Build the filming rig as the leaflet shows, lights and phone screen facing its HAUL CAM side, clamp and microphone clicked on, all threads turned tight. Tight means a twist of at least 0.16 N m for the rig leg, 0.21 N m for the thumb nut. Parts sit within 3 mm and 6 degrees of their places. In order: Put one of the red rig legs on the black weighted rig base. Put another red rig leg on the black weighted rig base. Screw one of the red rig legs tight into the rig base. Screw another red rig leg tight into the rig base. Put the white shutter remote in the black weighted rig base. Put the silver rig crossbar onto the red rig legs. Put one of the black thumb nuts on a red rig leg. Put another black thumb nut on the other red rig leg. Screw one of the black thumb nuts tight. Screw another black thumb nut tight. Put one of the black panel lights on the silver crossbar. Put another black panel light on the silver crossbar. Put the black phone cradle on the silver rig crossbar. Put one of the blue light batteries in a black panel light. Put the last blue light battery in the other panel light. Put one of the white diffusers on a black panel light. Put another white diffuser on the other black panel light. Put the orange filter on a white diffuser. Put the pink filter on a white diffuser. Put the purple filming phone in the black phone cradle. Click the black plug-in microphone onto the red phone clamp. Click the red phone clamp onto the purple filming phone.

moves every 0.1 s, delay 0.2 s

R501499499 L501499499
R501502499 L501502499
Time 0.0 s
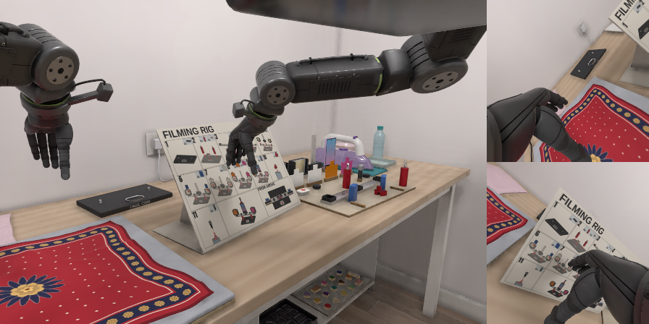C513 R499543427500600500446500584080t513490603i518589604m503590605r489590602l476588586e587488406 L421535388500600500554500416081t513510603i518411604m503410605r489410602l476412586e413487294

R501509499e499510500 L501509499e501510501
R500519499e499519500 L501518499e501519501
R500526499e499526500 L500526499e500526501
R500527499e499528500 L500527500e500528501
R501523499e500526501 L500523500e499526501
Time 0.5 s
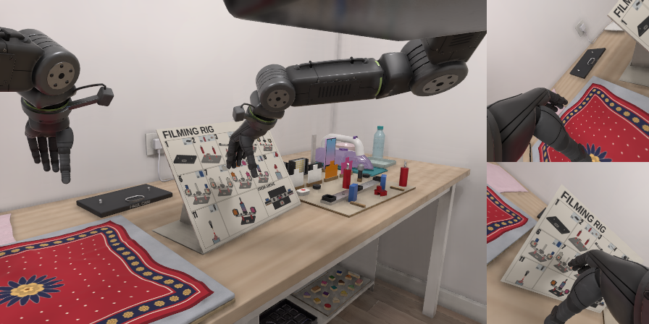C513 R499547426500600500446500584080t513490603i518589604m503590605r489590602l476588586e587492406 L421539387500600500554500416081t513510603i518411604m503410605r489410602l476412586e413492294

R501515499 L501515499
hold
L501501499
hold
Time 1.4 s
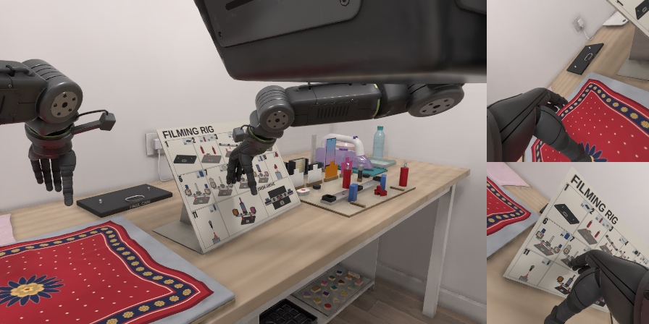C513 R499554427500600500446500584080t513490603i518589604m503590605r489590602l476588586e587499406 L421546388500600500554500416081t513510603i518411604m503410605r489410602l476412586e413499294

Rm502500500r502448471l505452493
Rr502461456l506452469
Rr502485465l504473461
Rr501498485l501495473
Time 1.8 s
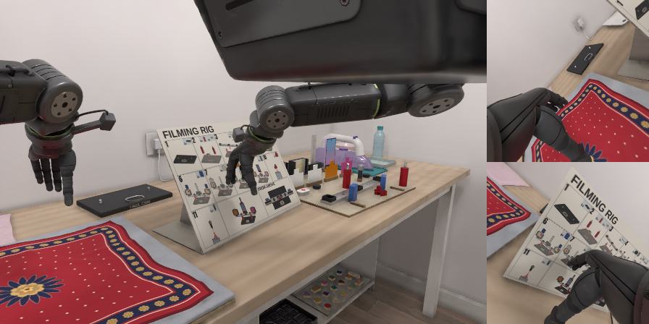C513 R499554426500600500446500584080t513490603i520589604m505590605r491536574l481538578e587499406 L421546388500600500554500416081t513510603i518411604m503410605r489410602l476412586e413499294

Rl500500491
Rr500500498
Rr500500496l500500498
Rr500500497 Li501500500r500513501l500504502
Li502500500m501500500r500537494l502524506
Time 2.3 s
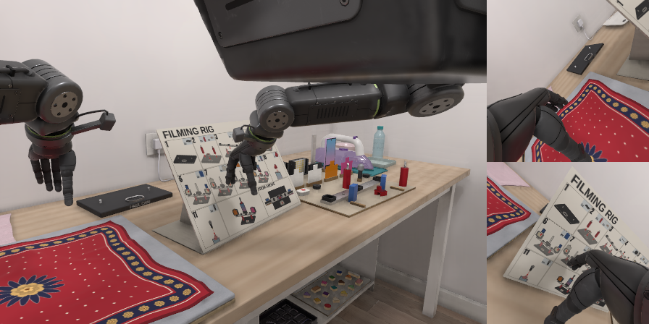C513 R499554426500600500446500584080t513489603i520589604m505590605r492534558l482532552e587499406 L421546388500600500554500416081t513510603i518411604m503410605r489410602l476412586e413499294

Lm502500500r502552471l505548493
Lr502539456l506548469
Lr502517466l504527461
Ll501505473
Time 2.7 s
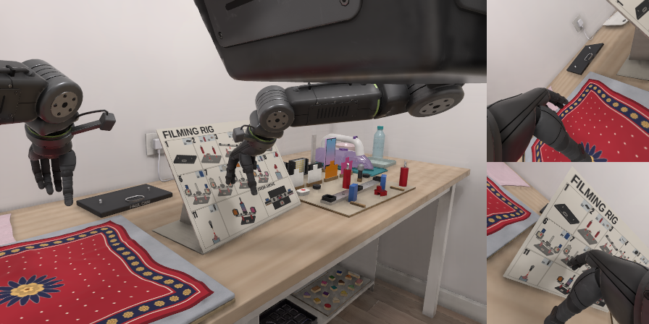C513 R499554426500600500446500584080t513489603i520589604m505590605r492534556l482532550e587499406 L421546388500600500554500416081t513510603i520411604m505410605r490459584l480453586e413499294

Ll500500492
L501499499r500499496l500499497
L510497496l500500498
L523494493r500500498
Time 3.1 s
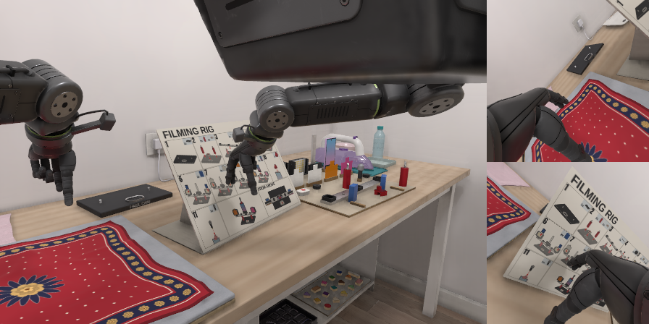C513 R499554426500600500446500584080t513489603i520589604m505590605r492534556l482532550e587499406 L421546388500600500554500416081t513511603i520411604m505410605r492467559l482468552e413499294

L538490490500499500500r500500499
L550488487e504505508
L558485486e496488518
L561485486e484456535
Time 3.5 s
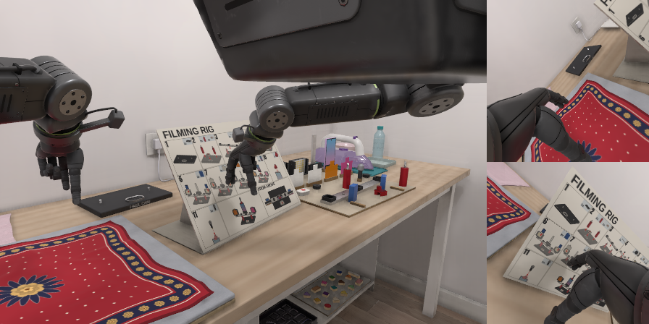C513 R499554426500600500446500584080t513489603i520589604m505590605r492534556l482532550e587499406 L429544386500600500554500416081t513511603i520411604m505410605r492466556l482467550e414500295

L554487487500499500500e480437545
L541490488e485434546
L524494490e492451533
hold
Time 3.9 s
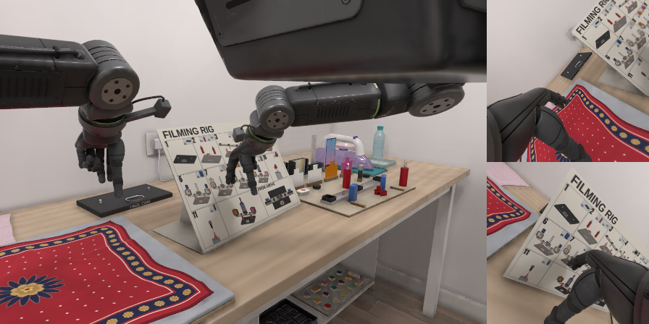C513 R499554427500600500446500584080t513489603i520589604m505590605r492534556l482532550e587499406 L448540382500600501555501416081t513511603i520411604m505410605r492466556l482467550e409485307

hold
hold
hold
hold
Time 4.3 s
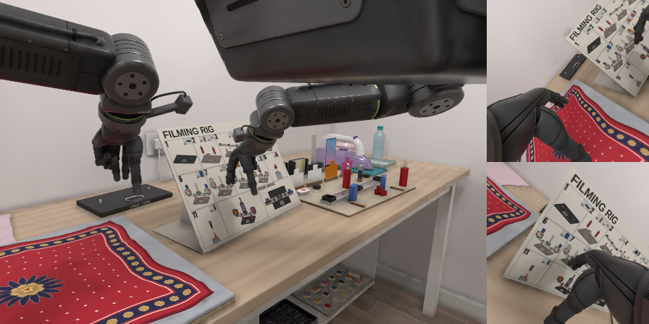C513 R499554426500600500446500584080t513489603i520589604m505590605r492534556l482532550e587499406 L452539380500600501555500417081t513511603i520411604m505410605r492466556l482467550e409478311

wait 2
L501499498
R500499499
L501499498
hold
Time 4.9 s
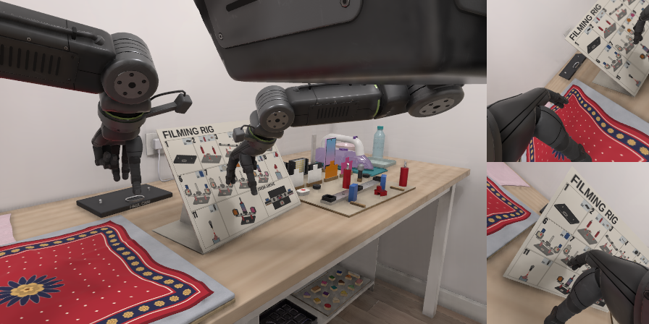C513 R499554427500600500446500584080t513489603i520589604m505590605r492534556l482532550e587499406 L452539380500600500555500417081t513511603i520411604m505410605r492466556l482467550e408478311

hold
B500499500
B502495499
B505488498
B508479496
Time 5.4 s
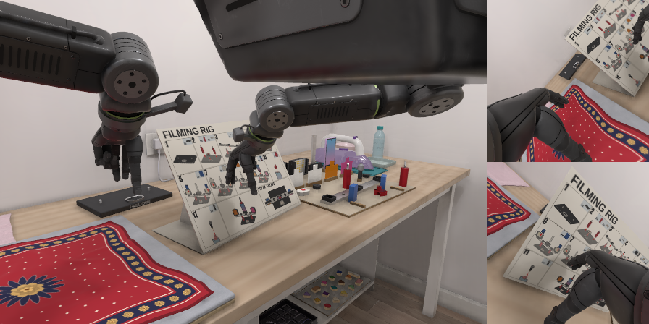C513 R499554427500600500446500584080t513489603i520589604m505590605r492534556l482532550e588499407 L452539380500600500555500417081t513511603i520411604m505410605r492466556l482467550e409478312

B511471495
B513464494
B516458493
B518452491
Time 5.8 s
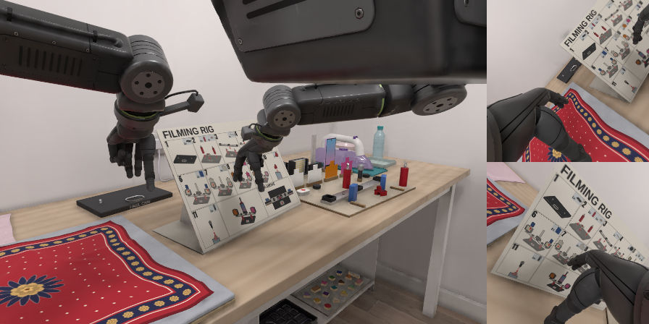C513 R506554435500600500447500585080t513489603i520589604m505590605r492534556l482532550e596499416 L459539389500600500554500416081t513511603i520411604m505410605r492466556l482467550e416478323

B520447490
B521442489
B523438489
B524435489
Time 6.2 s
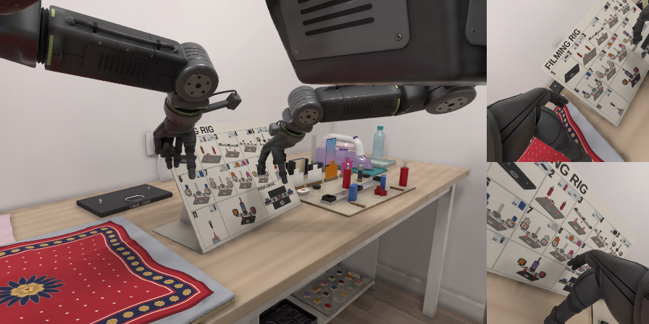C513 R523554453500600500449500586080t513489603i520589604m505590605r492534556l482532550e613499432 L474539408500600500552500415081t513511603i520411604m505410605r492466556l482467550e431478345

B525432488
B526430487
B526430487
B526431488
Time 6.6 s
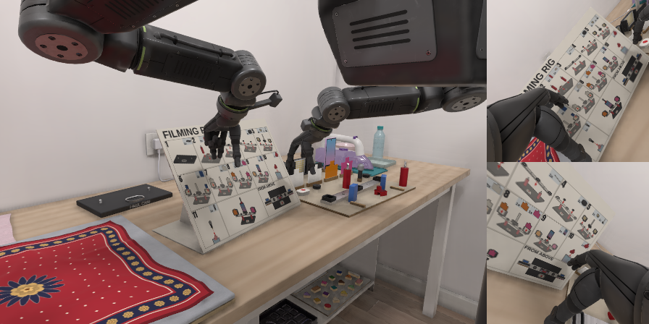C513 R546554477500600500452500588080t513489603i520589604m505590605r492534556l482532550e636499453 L496539433500600500549500413081t513511603i520411604m505410605r492466556l482467550e451478372

B526432488
B525433488
B523436488
B522440489
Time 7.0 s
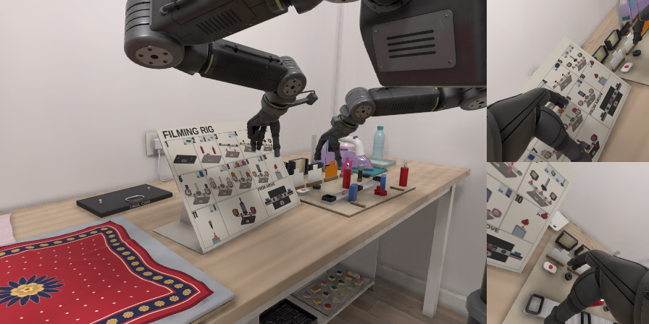C513 R574554504500600500456500590080t513489603i520589604m505590605r492534556l482532550e660499474 L523539462500600500546500411081t513511603i520411604m505410605r492466556l482467550e472478399

B521445490
B519451492
B516457493
B514463493
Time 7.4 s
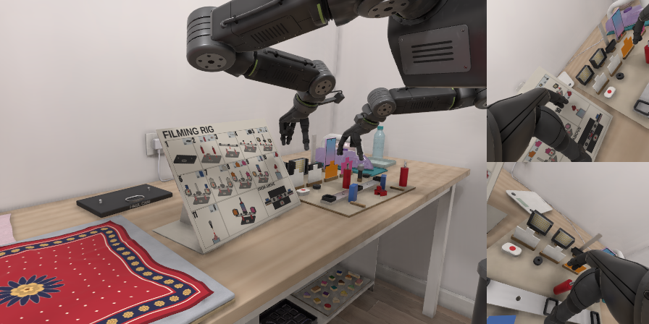C513 R594554520500600500458500591080t513489603i520589604m505590605r492534556l482532550e680499490 L541538480500600500543500410081t513511603i520411604m505410605r492466556l482467550e490478421

B511469494
B509476496
B506484497
B503493499
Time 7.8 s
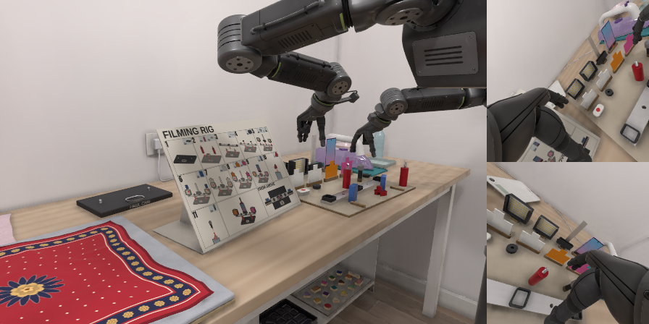C513 R607554532500600500460500592080t513489603i520589604m505590605r492534556l482532550e692499498 L554539493500600500542500409081t513511603i520411604m505410605r492466556l482467550e500478432

hold
hold
hold
hold
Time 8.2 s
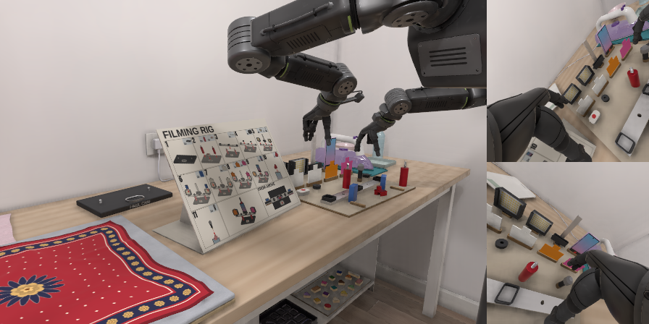C513 R609554534500600500460500592080t513489603i520589604m505590605r492534556l482532550e693499500 L556539495500600500541500409081t513511603i520411604m505410605r492466556l482467550e502478434

hold
hold
hold
hold
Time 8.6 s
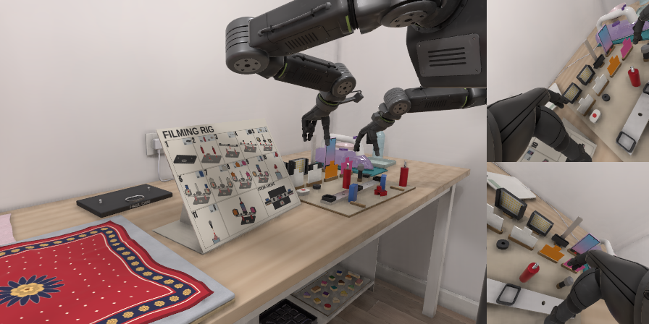C513 R609554534500600500460500592080t513489603i520589604m505590605r492534556l482532550e693499500 L556539495500600500541500409081t513511603i520411604m505410605r492466556l482467550e502478434

R515500501500497500500t500504501i500493501m500496500 L509503508t500496501i500507501m500504500e508499514
R533501505500493500500t500509501i500488501m500491500 L519508519t500491501i500512501m500509500e518494531
R553502509500489500500t500511501i500487500m500488500 L532513531t500489501i500514500m500512500e530489548
R566502511500486500500t500513500i500489500m500488500 L539516539t500487500i500511500m500512500e539489554
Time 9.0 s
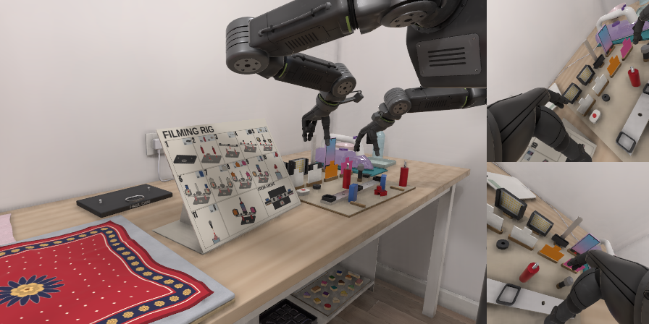C513 R611554534500600500459500591080t513492604i520584605m505587605r492534556l482532550e697497499 L557539496500600500541500409081t513508604i520416605m505413605r492466556l482467550e504478438

R572502511500485500500t500512500i500495500m500488500 L543518543t500488500i500505500m500512500e546498552
R572502511500485500500t500505500i500495500m500495500 L545518545t500495500i500505500m500505500e549507545
R563501509500487501500t500505500i500496500m500495500 L545519545t500495500i500504500m500505500e552514539
R550500508500490501500t500504500i500498500m500499500r500500499 L545519545t500496500i500502500m500501500r500500499
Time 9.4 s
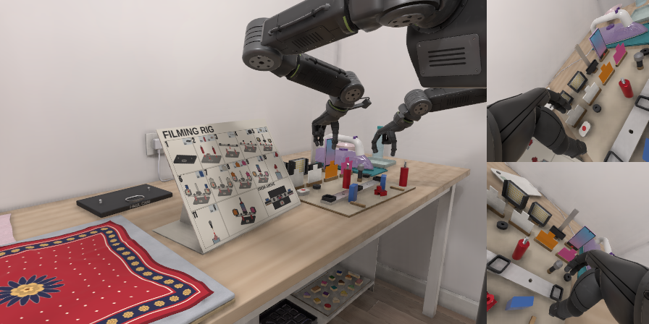C513 R632555538500600500445500584052t513507605i520572605m505572605r492534556l482532550e714486492 L569545509500600499541500409052t513493605i520429605m505428605r492466556l482467550e517476455

R531499504t500509499i500497500m500496499r500500498l500501498 L544519545501499500500t500491499i500503500m500504499r500500498l500500498
R515499502500497500500t499500500i500499500m500499500r499500500l500501500 L542518543t499500500i500501500m500501500r500500499l501500500
Rt500504500i500497500m500496500r499500500 L536515537t500496500i500503500m500503500l501500500
Rt500497500i501500500m500500501r500500501l500500501 L529512529t500503500i500499500m500500501r500500501l500500501e542510512
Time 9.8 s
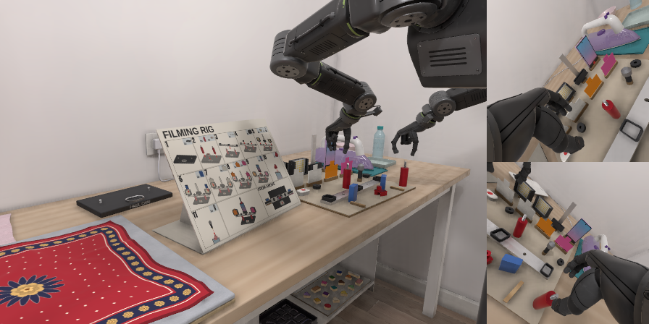C513 R648556540500600500436500577042t513514604i520568605m505568605r492534555l482533549e721479488 L584551524499600499542499409041t513486604i520433605m505432605r492466555l482467549e536482465

Rt500498500i500501500 L518507517t500502500
Ri500501500m500501500
hold
hold
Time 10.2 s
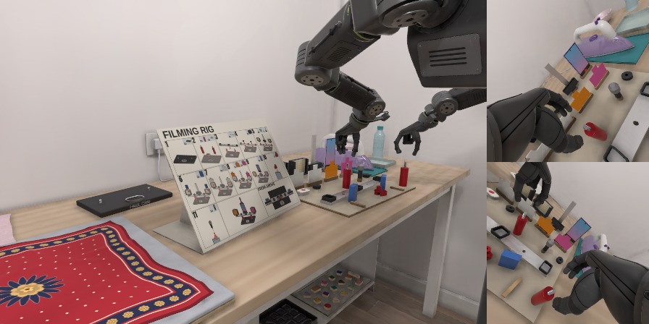C513 R648556541500600500436500577043t512512604i520567605m505568606r492534556l482533550e721479488 L593555534499600499542500409043t513488604i520432605m505432606r492466555l482467550e547485468

hold
hold
hold
hold
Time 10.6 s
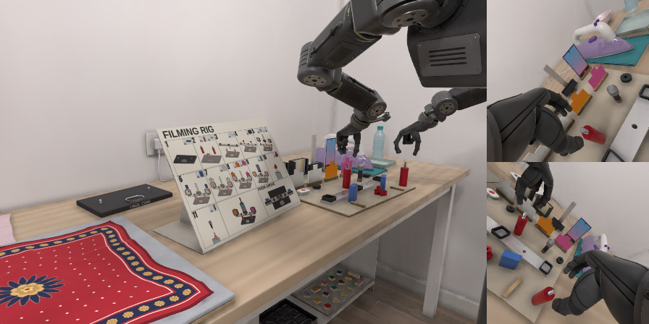C513 R648556540500600500436500577044t512511604i520567605m505568605r492534556l482533550e721479488 L594556534500600500542500409044t512489604i520432605m505432606r492466555l482467550e547485468

R500499497
L498499499
hold
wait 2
R499510500 L501516497500500499500e505517495
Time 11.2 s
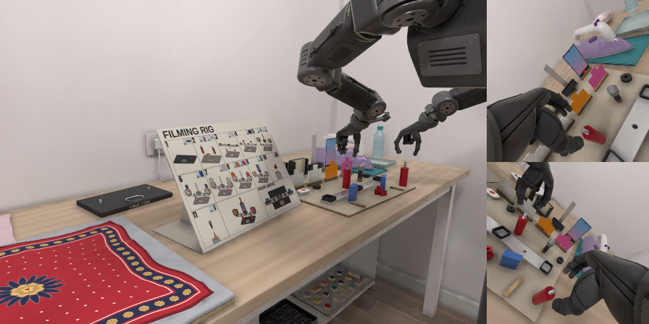C513 R648556540500600500436500577044t512511604i520567605m505568605r492534556l482533550e722479488 L593556534500600500542500409044t512489604i520432605m505432606r492466555l482467550e547485468

R499521501 L502533496e510533489
R498531501500500499500 L502546496e516545484
R499535501 L500545497t500497500i500503500m500504499e518543482
R499534499 L500532497t500491500i500508500m500509499e514532485
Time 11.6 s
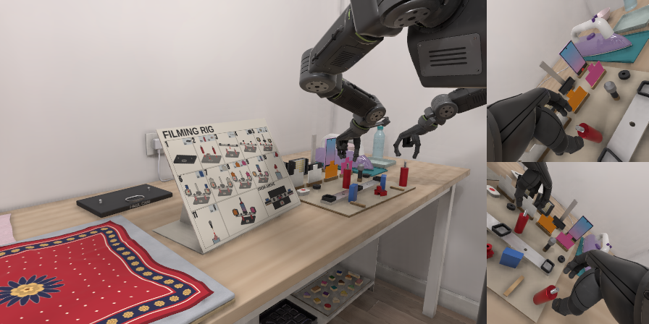C513 R648561541500600500436500577044t512511604i520567605m505568605r492534556l482533550e720481489 L594564534501600500542499409044t512489604i520432605m505432606r492466555l482467550e549493466

R500529499t500503500i500497500m500497500 L499517497t500488500i500512500m500512500e509520490
R500519498t500509500i500492500m500491500 L499506498t500489500i500512500m500511500e504510495
R500509498501499500500t500512500i500488500m500488500 Lt500497500i500502500m500501500
Rt500511500i500489500m500489500 Lt501494498i500501499m500503498r500500498l500499498
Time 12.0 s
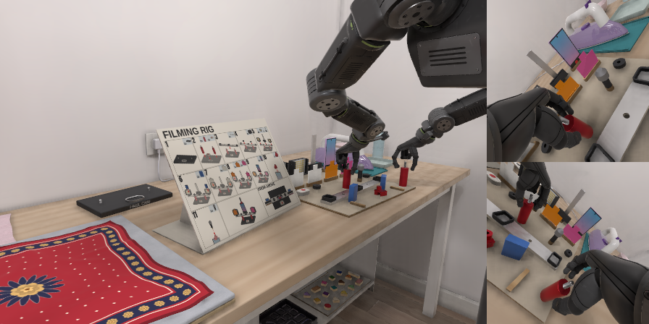C513 R648571541500600499436501577037t512514604i520564605m505564605r492534556l482533550e717487489 L594572533500600500542500409023t513479605i520444605m505443606r492466555l482467550e552501462

Rt500503499i500498499m500498499 Lt501492498i500501499l501500498
R499499499t501506498i500498499m500497498r500500498l501500498 Lt500492498i500504499m500506498r500500497l501500498
Rt501508498 Ll501500498
Ri499497500m500496499r500500497 Lr500500498
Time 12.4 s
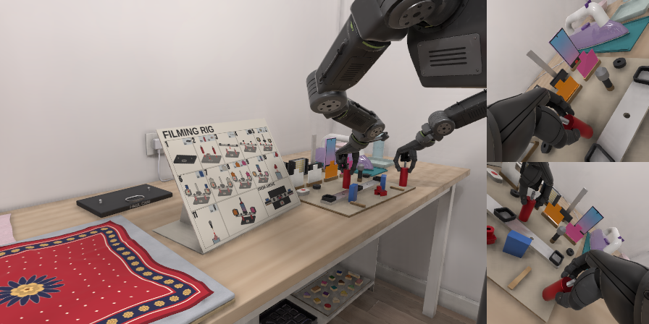C513 R648572541500600500435500576023t513522604i520556605m505557605r492534555l482533549e717487489 L594572533500600500542500409021t513477604i520444605m505443605r492466553l482467548e552502461

Ri499496500m500495499l500500498 L500497499r500500498l500500498
Ri499496499r500500498 L499485498t500495499i499502500m500504499r500500498l500500498e495498500
R500497499t500507499i500496499r500500498l500500498 L497469498500499500500r500500498
R499486499r500500498 L490452497500498500500r500499499l500499499
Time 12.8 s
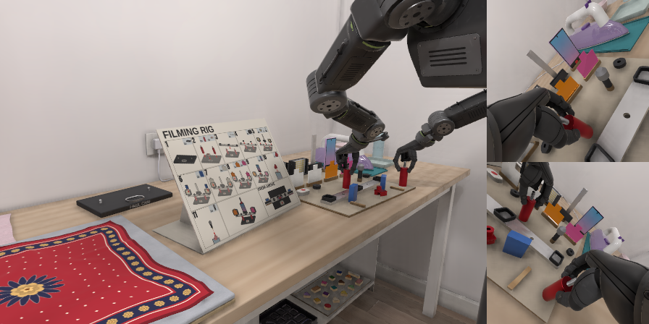C513 R648572541500600500435500576021t513522604i520555605m505557605r492534552l482533547e717487489 L594571533500600500542500409021t513478604i520444605m505443605r492467551l482467546e552501461

R497473499500499500500t500508498r500500498l500501498 L482442495500497500500r500499499e469473506
R488460502500495500500 L472438492500496500500t500493499e461458508
R477454505500490500500r500500498l500501498 L465439490500496500500t500492498i500503499m500505499r500499499l500499499e457445508
R464456510500485500500 L460441489499495500500e458436506
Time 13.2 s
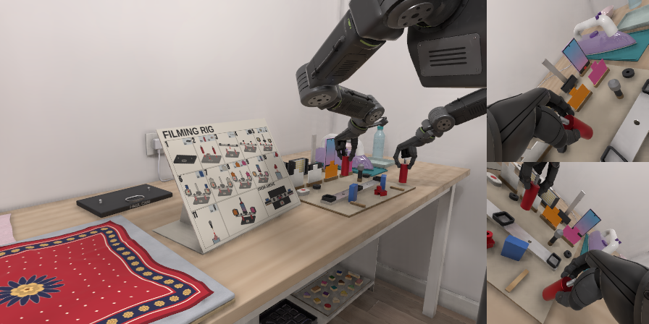C513 R647566541500600500434500575021t513522604i520555605m505556605r492534550l482534545e718484490 L589554533501600500545500411022t513478604i519444605m505443605r492466549l482466545e542494463

R455463512500481500500 L457442489499494500500t500491498i500504499m500506498r500499498l500499499e461431502
R450470514500479500500r500501499 L456442489499494500500e466427498
R448472514500477500500 L456442488499494500500l500500499e470426493
R447473514500477501500 L457441488499494500500e476424488
